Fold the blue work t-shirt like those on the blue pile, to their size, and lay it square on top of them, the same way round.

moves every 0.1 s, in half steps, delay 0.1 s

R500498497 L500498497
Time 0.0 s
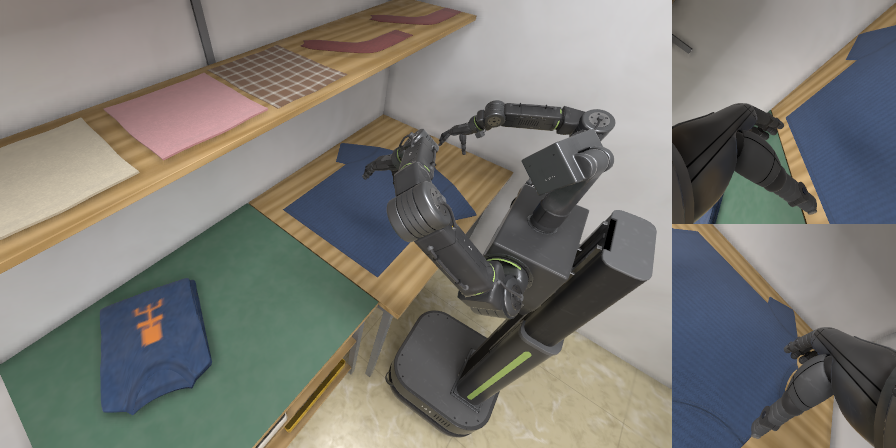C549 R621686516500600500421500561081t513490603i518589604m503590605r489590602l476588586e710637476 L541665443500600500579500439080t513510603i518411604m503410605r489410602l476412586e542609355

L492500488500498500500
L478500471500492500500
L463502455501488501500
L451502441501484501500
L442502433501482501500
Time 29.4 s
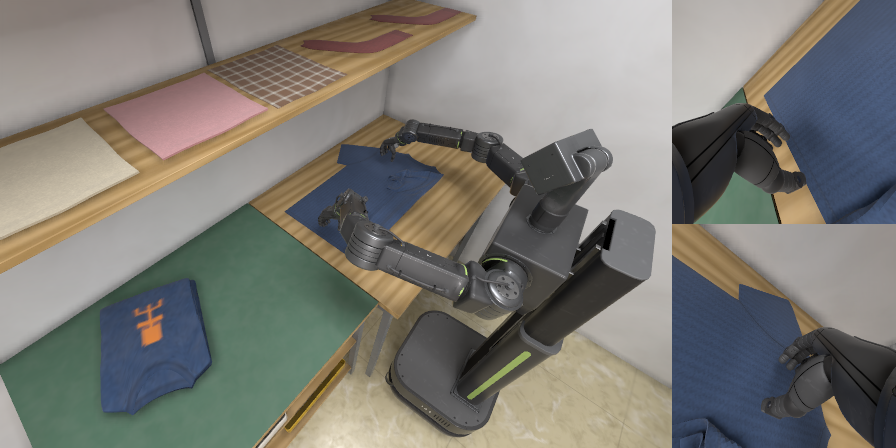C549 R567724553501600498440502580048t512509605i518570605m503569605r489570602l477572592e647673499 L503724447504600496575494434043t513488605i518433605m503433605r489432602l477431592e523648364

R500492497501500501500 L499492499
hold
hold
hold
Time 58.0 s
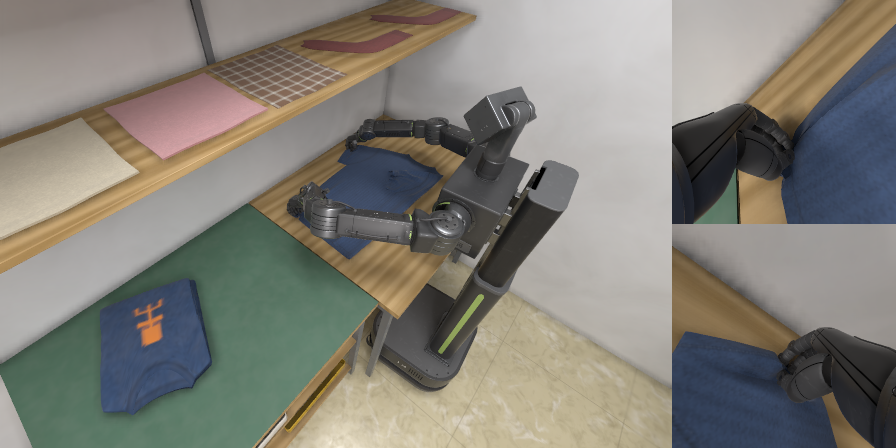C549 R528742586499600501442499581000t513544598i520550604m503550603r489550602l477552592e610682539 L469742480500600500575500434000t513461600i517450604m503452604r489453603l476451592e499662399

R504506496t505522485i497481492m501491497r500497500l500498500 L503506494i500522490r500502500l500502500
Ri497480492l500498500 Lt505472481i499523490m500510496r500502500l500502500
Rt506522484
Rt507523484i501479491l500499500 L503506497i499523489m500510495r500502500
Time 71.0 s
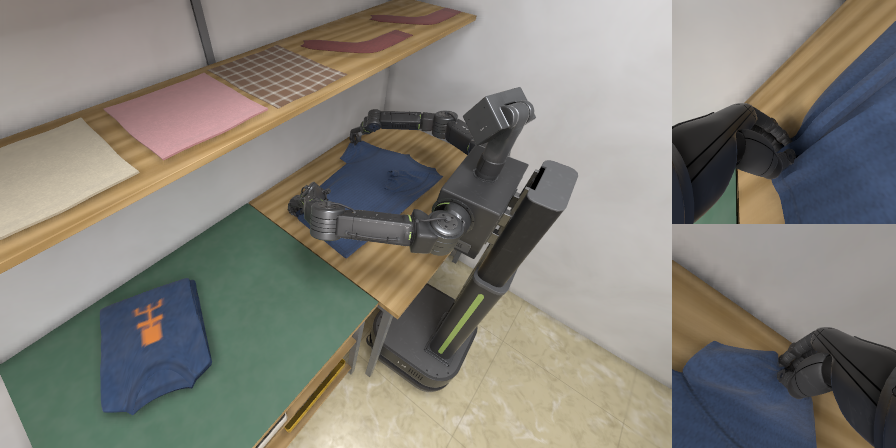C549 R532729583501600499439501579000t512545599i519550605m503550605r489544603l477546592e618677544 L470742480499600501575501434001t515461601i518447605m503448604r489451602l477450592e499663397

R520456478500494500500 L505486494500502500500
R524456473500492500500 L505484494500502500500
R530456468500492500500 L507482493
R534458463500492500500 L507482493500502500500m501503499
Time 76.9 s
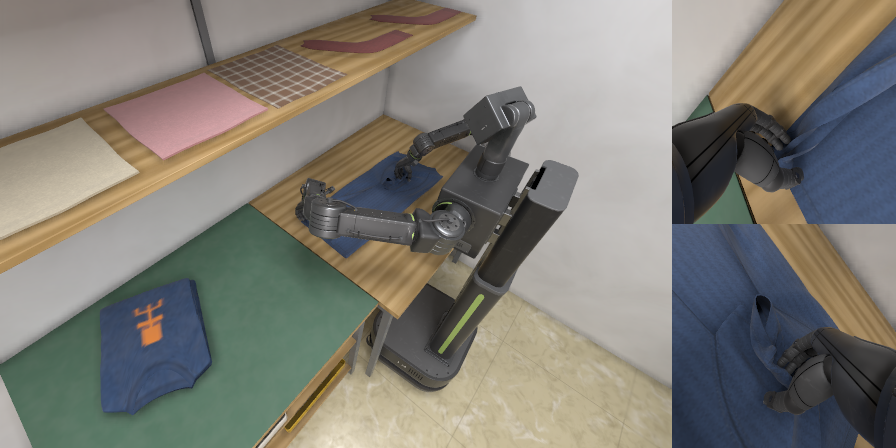C549 R585738530524596484421529554033t513517605i517563605m503562606r489562602l477564592e666672542 L481739468520596480566472430032t513483604i518438605m504438605r489438602l476436592e499656393

R514500485496500496500 L512500487497500497500
R514500485496500496500i500499500 L512498487
R514500488497500494500 L512500487
R514500488m501500499 L514500485499500499500
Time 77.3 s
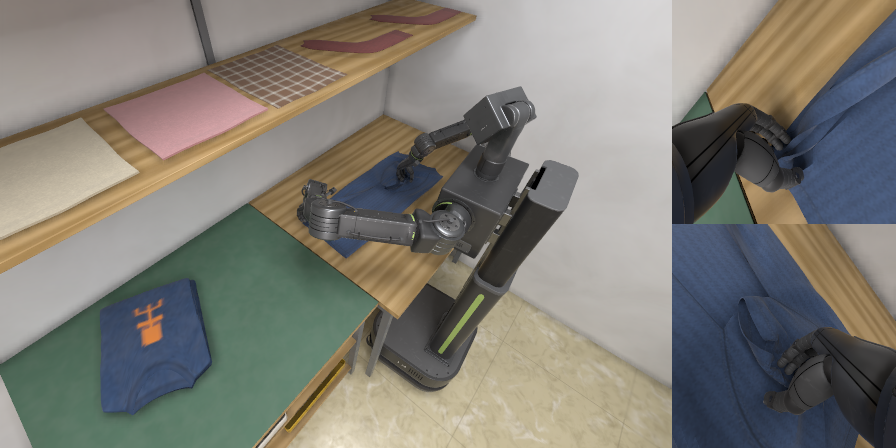C549 R587738528526595482422532554032t513517605i517562605m503561606r489562602l477564592e666672542 L483739466521596479566470431032t513483604i517438605m504438605r489438602l476436592e499656392

R514500488498500496500 L514500485
R515500487 L514500485
R515498487497500497500 L512500487e498512487
R515498487m499500500 L512500487e498514485
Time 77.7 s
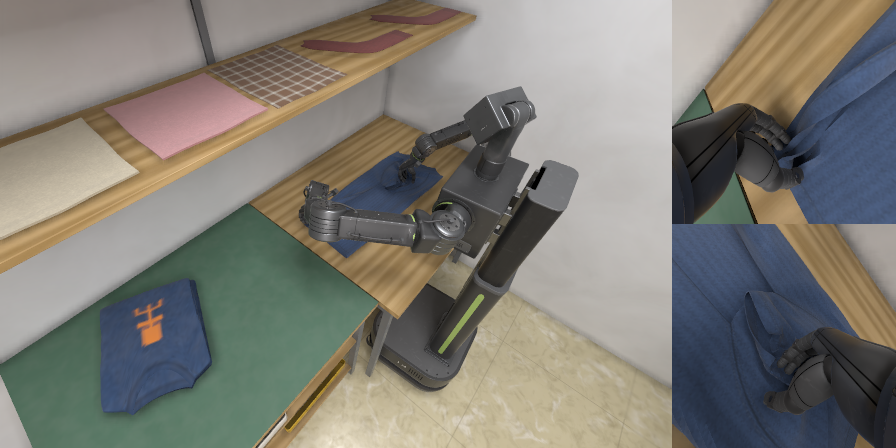C549 R589738527528594481422534553032t513517605i517562605m504561605r489562602l477564592e667672542 L485739464521595478566470431032t513483604i517438605m504438605r489438602l476436592e499655390

R514500488 L512500487m499500499
R512500487499500499500 L514500485
R514500485 L512500484
R515500487498500496500 L514500485
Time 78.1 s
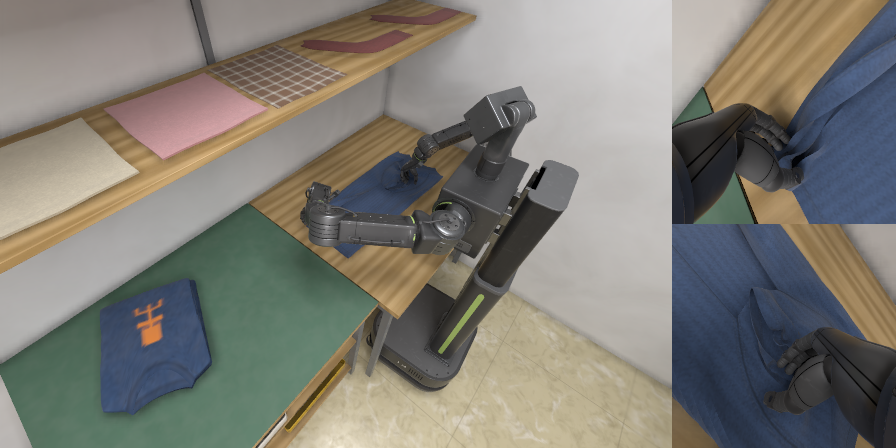C549 R592738525529594480423535553032t513517605i517562605m503561605r489562602l477564592e669671541 L487739462521595478566470431032t513483604i517438605m503439605r489438602l476436592e498657388

R515500487i501500500 L512500487m501500501
R514500488 L512500487
Li501501499
hold
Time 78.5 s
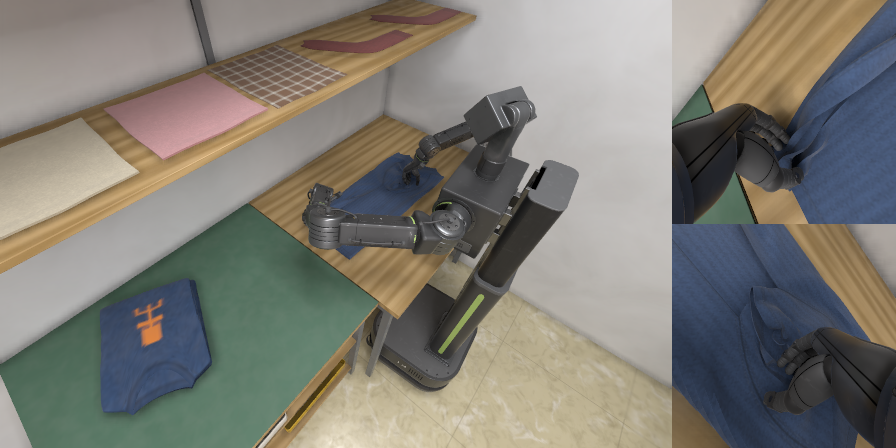C549 R594738523530593479423537553032t513517605i518562606m503561605r489562602l477564592e669671541 L489739461521595478566470431032t513483604i518438605m503439605r489438602l476436592e498657386

hold
R503498497
Ri499499500
Lm499499500
Li499500501
Ri500498499
L500500497m500499500
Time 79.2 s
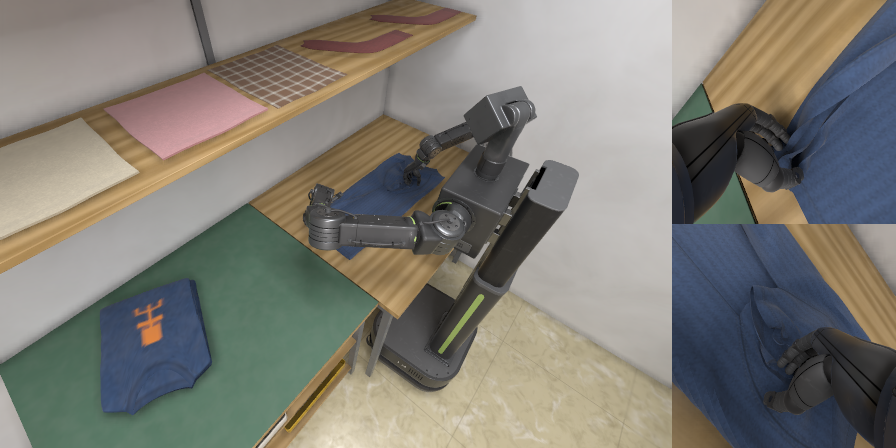C549 R594738523530593479423537553032t513517605i517562605m503561605r489562602l477564592e670671541 L489739460521595478566469431032t513483604i518438605m503439605r489438602l476436592e498657385

L497500500
L494500503499500499500
L493500507
L491500510
Ri500500501 L489500512
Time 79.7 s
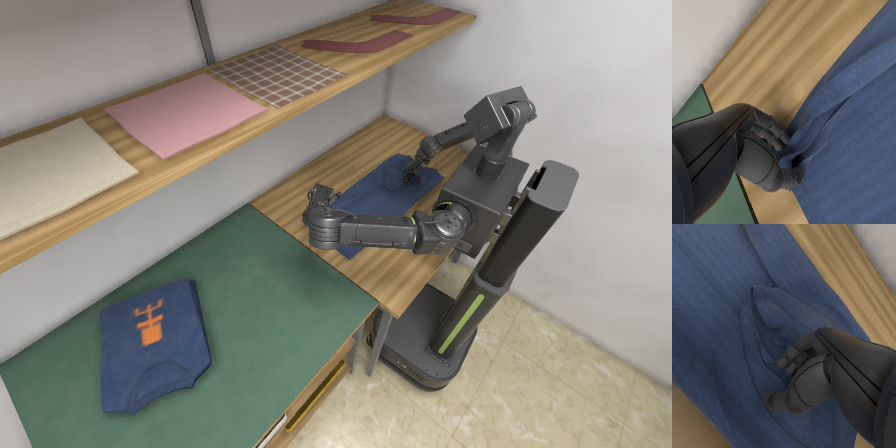C549 R594738523530593479423537553032t513517605i517561605m503561605r489562602l477564592e670671541 L489739461522595478565469431031t513483604i518439605m503439605r489438602l476436592e498657386

Ri500501501 L488500510499500499500i500499500
L486500512
L485500513m500498501
L485498516499500499500i500498500
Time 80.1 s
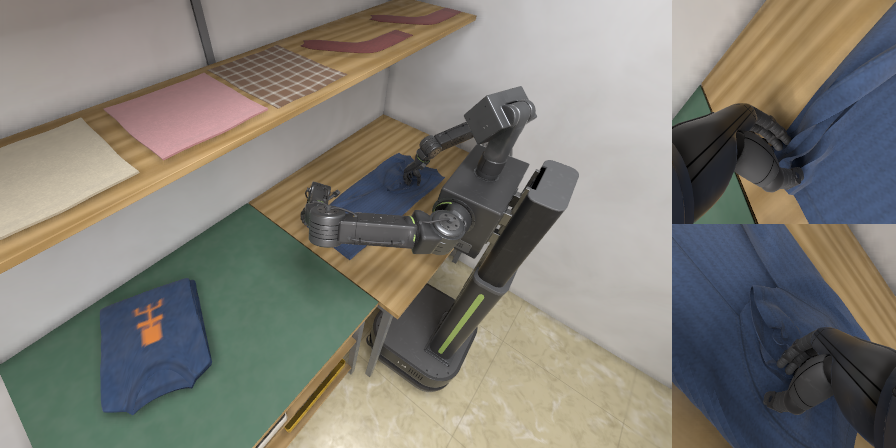C549 R594738523530593479423537553032t513517605i517562606m503561605r489562602l477564592e670671541 L487739463522595477565468431031t513483604i517440605m503439605r489438602l476436592e498657388

L484500515
L486500515
Ri501500500 L486500512m501499500
L488500510499500499500
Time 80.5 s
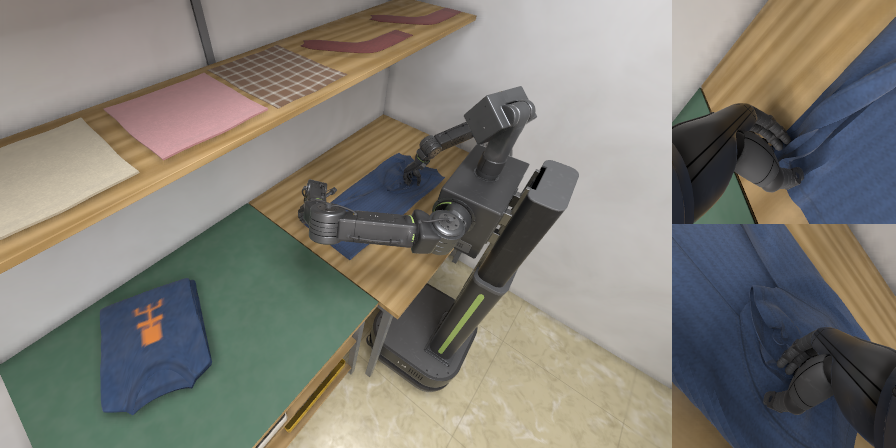C549 R594738523530593479423537553032t513517605i517562606m503561605r489562602l477564592e670671541 L484739465523594476565467431032t513483604i518439605m503438605r489438602l476436592e498658391

L488500510
L491500510
L492500509
Ri500499499
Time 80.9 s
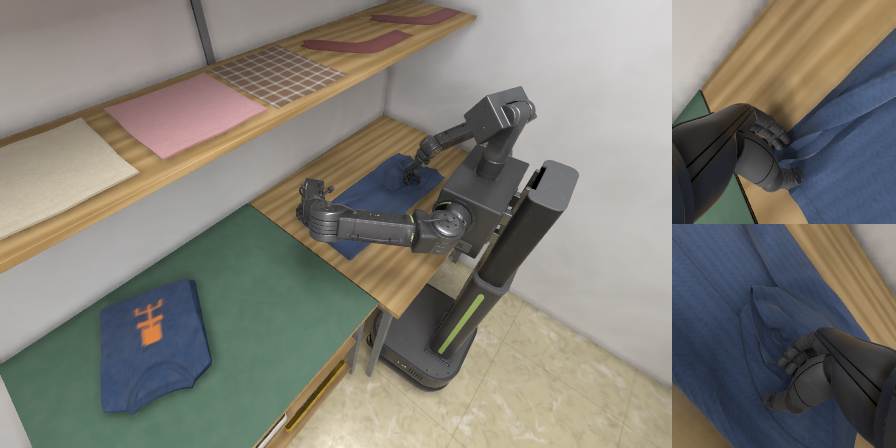C549 R594738523530593479423537553032t513517605i518562606m503561605r489562602l477564592e670671541 L482739467524594475565466432032t513483604i518439605m504438605r489438602l476436592e498659393

Lm499498501
hold
Ri499499500
Li500499500
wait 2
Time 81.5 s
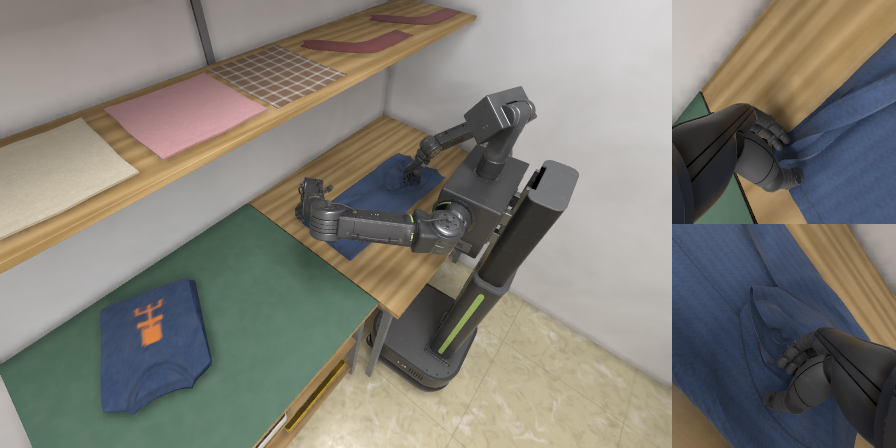C549 R594738523530593479423537553032t513517605i517561605m503561605r489562602l477564592e670671541 L482739468524594476565466432032t513483604i518438605m503438605r489438602l476436592e499659394

L500496500
Ri500500501 L503494503499500501500
L503492506
L506490505m500499500
R501500499 L509492502499500499500i500501500
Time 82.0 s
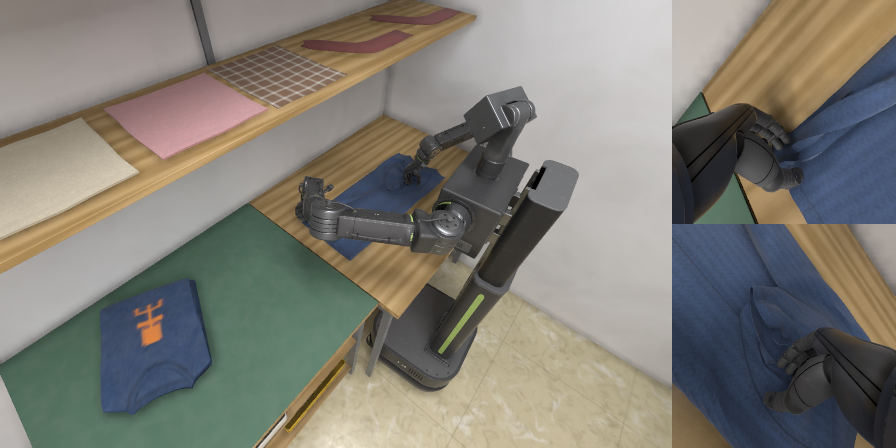C549 R594738523530593479423537553032t513517605i517562606m503561605r489562602l477564592e670671541 L482739468523594475565466432033t513483604i518438605m503437606r489438602l476436592e499659395

L511494497m500501499
Ri501500499 L512496492
L514498488499500499500
L514498488
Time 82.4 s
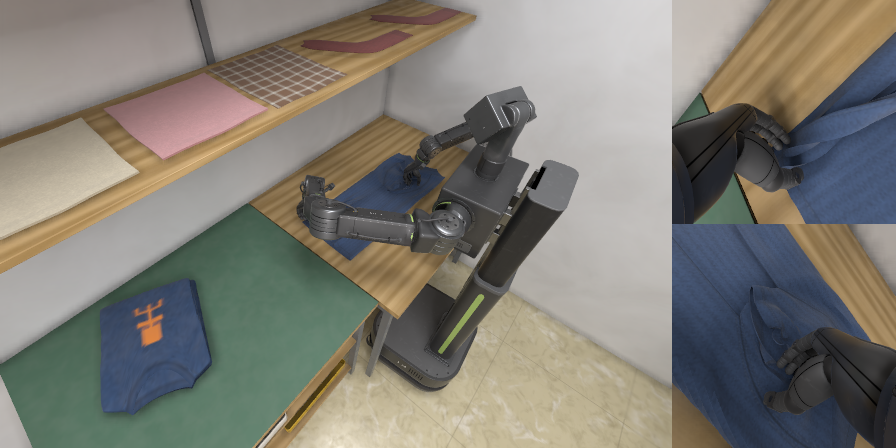C549 R594738523530593479423537553032t513517605i518561605m503561605r489562602l477564592e670671541 L483738468524594474565465432032t513483604i518439605m503438605r489438602l476436592e499658395

L515498487
L515498487499500499500e500492500
L514498488
L514500488497500497500
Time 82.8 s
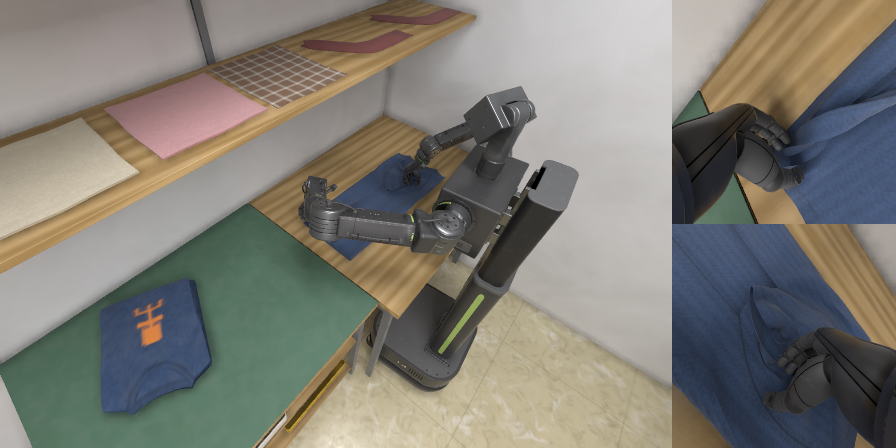C549 R594738523530593479423537553032t513517605i518562605m503561605r489562602l477564592e670671541 L485738467524593474564464432032t513483604i518439605m503438605r489438602l476436592e499658393

L514500488
Ri499500500 L515500487
L515498487499500499500
L515498487
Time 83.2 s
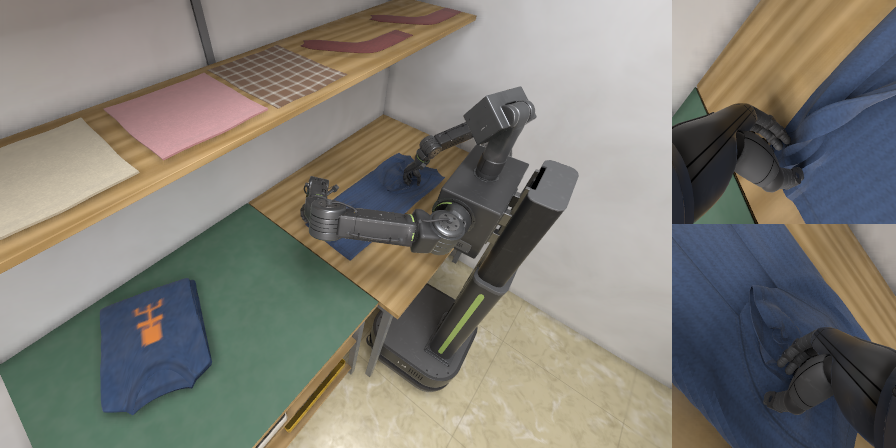C549 R594738523530593479423537553032t513517605i518562605m503561605r489562602l477564592e670671541 L488738465525593473564463433032t513483604i518439605m503438605r489438602l476436592e499657393

L514498488
L514500488
L514500488
Ri501499501 L515500487
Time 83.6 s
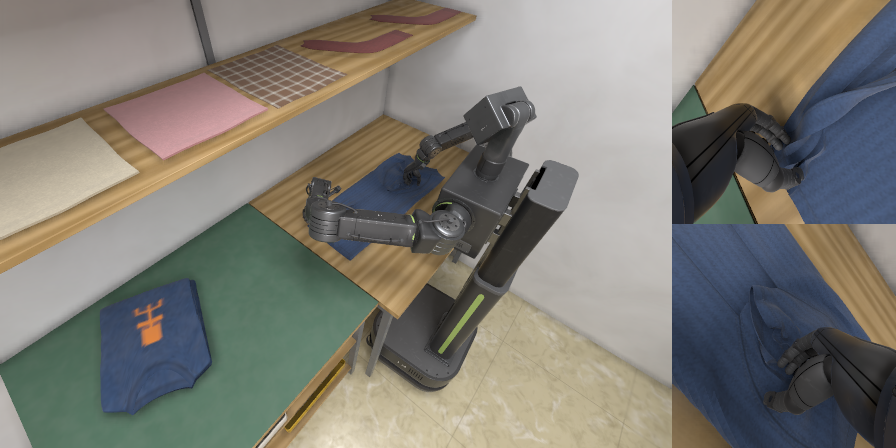C549 R594738523530593479423537553032t513517605i517562605m503561605r489562602l477564592e670671541 L490738463526593472564462433032t513483604i518439605m503438605r489438602l476436592e498656391

L515500487
L515500487
L515500489
L514500488
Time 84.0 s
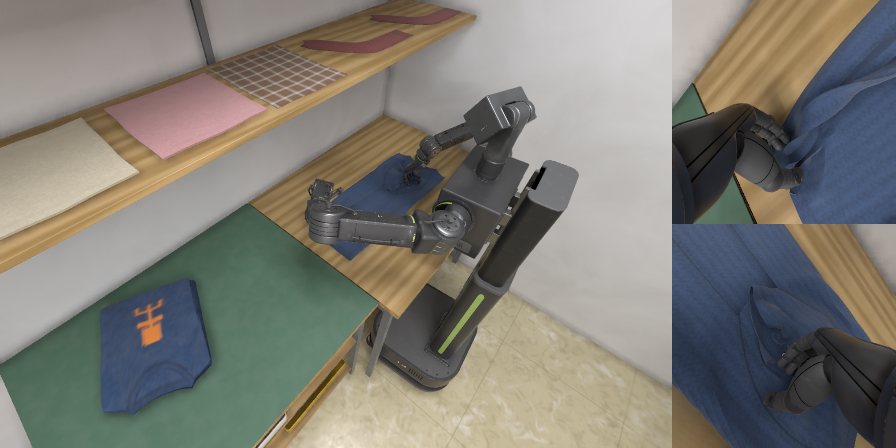C549 R594738523530593479423537553032t513517605i518562606m503561605r489562602l477564592e670671541 L492738462526593472564462433032t513483604i518439605m503438605r489438602l476436592e498656389

L514500488
Ri500499499 L515500487
L515500487
hold
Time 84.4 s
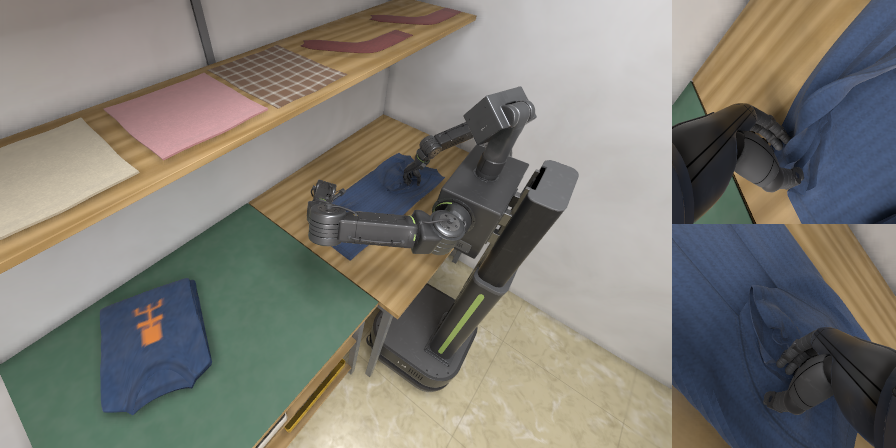C549 R594738523530593479423537553032t513517605i518561606m503561605r489562602l477564592e670671541 L494738460525593472564462433032t513483604i518439605m503438605r489438602l476436592e498656388

L507498493
hold
Ri499500500
hold
L501500499
hold
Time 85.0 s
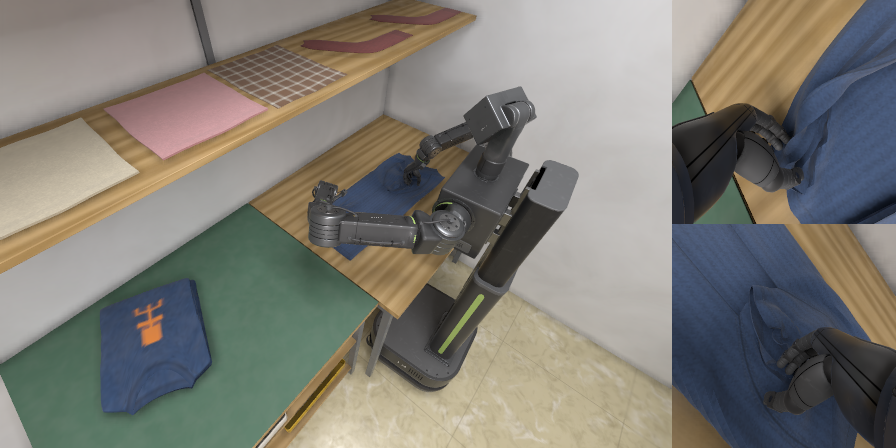C549 R594738523530593479423537553032t513517605i517561605m503561605r489562602l477564592e670671541 L495738459526593472564462433032t513483604i518439605m503438605r489438602l476436592e498656387

Ri501500500
L501502499
L500504500i500499500
L500504500501500499500
L499504501
L494502503
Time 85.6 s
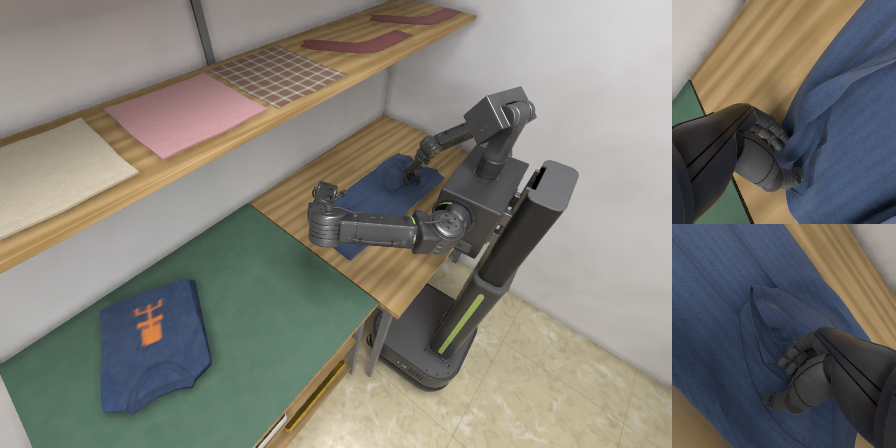C549 R594738523530593479423537553032t513517605i518562605m503561605r489562602l477564592e670671541 L495739460526593472564462433032t513483604i518438605m503438605r489438602l476436592e498656387

L492500506501500501500
L489500509i501500501
L488500510m500500501
L485500511501500501500
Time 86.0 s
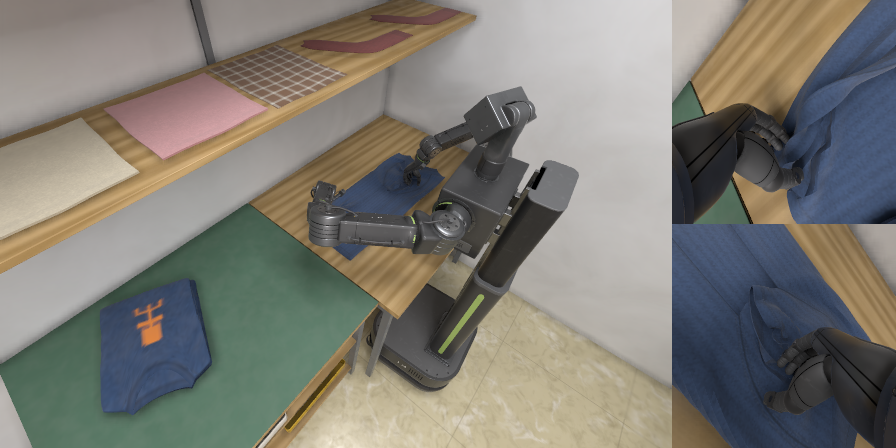C549 R594738523530593479423537553032t513517605i518562605m503561605r489562602l477564592e670671541 L493739461526593473564463433032t513483604i518439606m503438605r489438602l476436592e498657388

L484500512i500499500
L482500511
L481500512501500501500e501500517
L481500512i499498500e501500517
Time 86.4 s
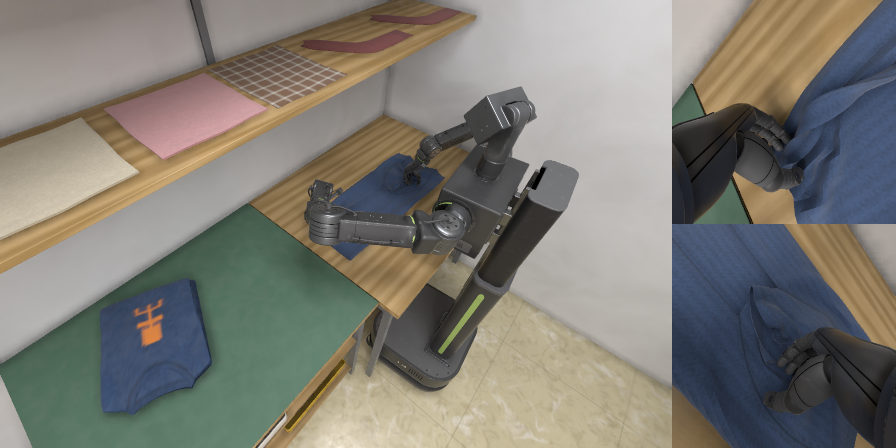C549 R594738523530593479423537553032t513517605i518562605m503561605r489562602l477564592e670671541 L491739463525593473564463433031t513483604i518439606m503439605r489438602l476436592e498657389

Ri500500501 L479500514503500503500m500499500e501502517
L482500513m501498500e501504517
L482500513i500498500
L484500512
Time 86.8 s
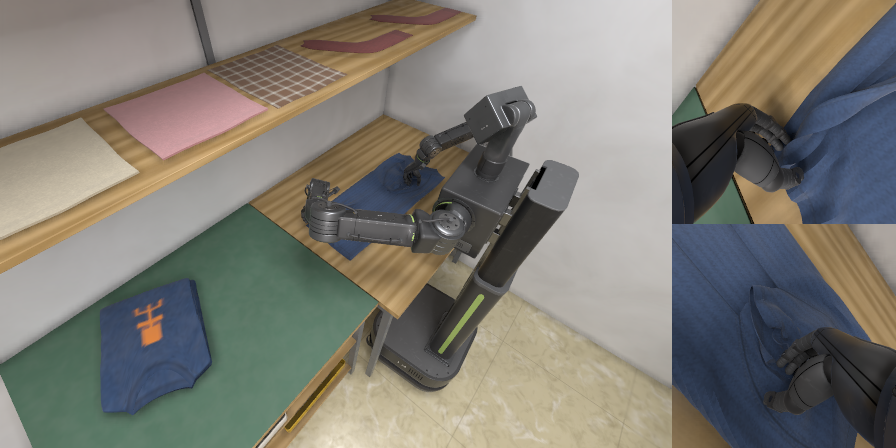C549 R594738523530593479423537553032t513517605i518562606m503561605r489562602l477564592e670671541 L488739465525593474564464432032t513483604i517439605m504439605r489438602l476436592e498657392

L484500512501500501500
Ri500499499 L485500511
L486500509m499499500
L488500508
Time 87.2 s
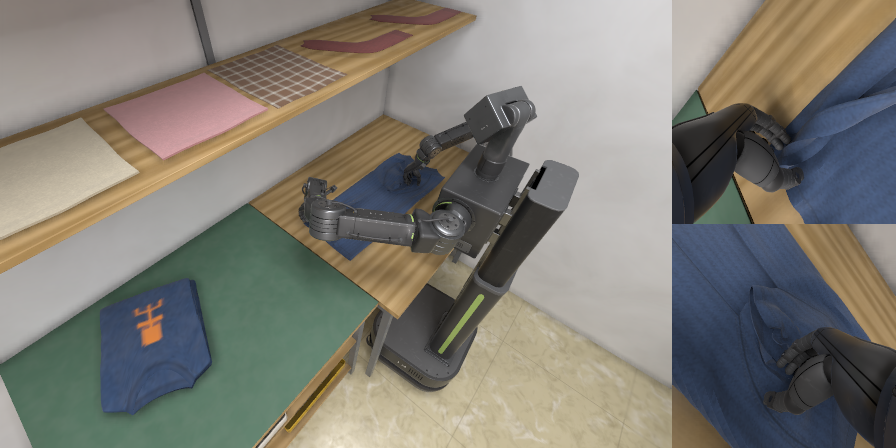C549 R594738523530593479423537553032t513517605i518561606m503561605r489562602l477564592e670670541 L485739467524594475564465432032t513483604i517438605m504438605r489438602l476436592e499658394

L490500505501500501500
hold
hold
hold
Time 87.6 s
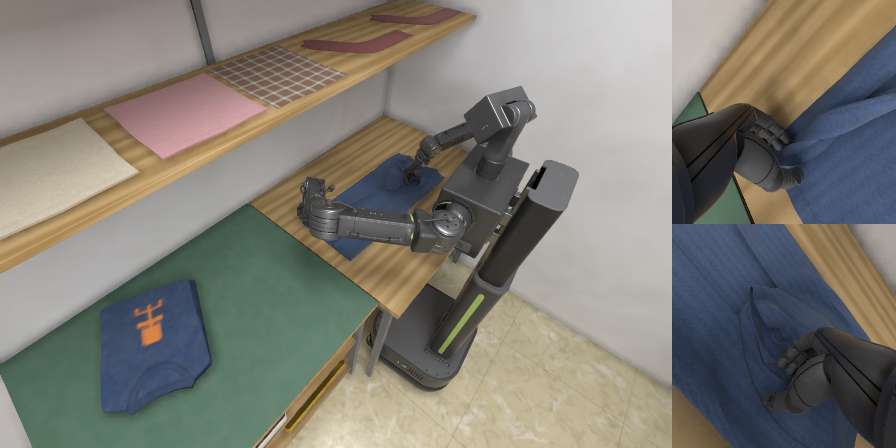C549 R594738523530593479423537553032t513517605i518561605m503561605r489562602l477564592e670670541 L483739468524594475564466432032t513483604i517438605m503438605r489438602l476436592e499659395

Ri499500500
Lm500499501
L501498499i501499500
L501490499501498501500
Ri501500500 L503480500
L506470505504498504500
L512464511504498504500i499501500m500502500r500501500l501501500
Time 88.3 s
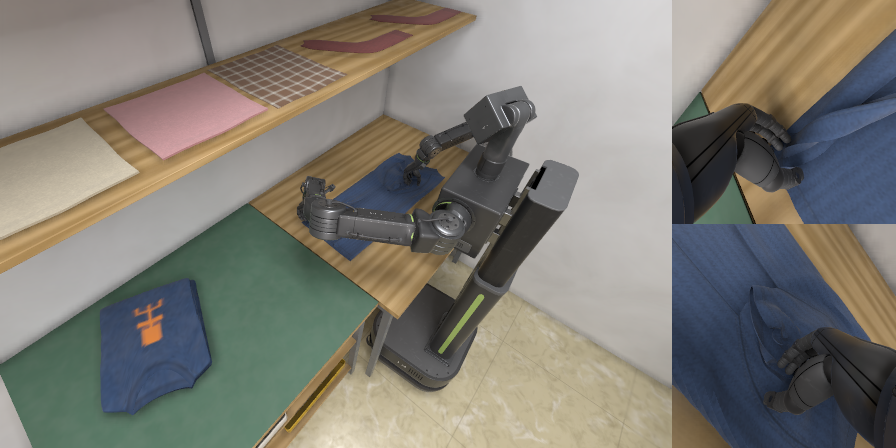C549 R594738523530593479423537553032t513517605i517562605m503561605r489562602l477564592e670670541 L483738468523594476565466432033t513483604i518437605m503438606r489438602l476436592e499658394

L518464519506498505500t500494500i499507500m500506499r500505500l501504500
L522468526506498505500t500491500i499510500m500506499
Ri500499500 L530478533507498507500t500496501i500505500m500506500r500505500l500504500e505482521
L533488538507498507500t500497500i500505500m500505500r500505500l500505500
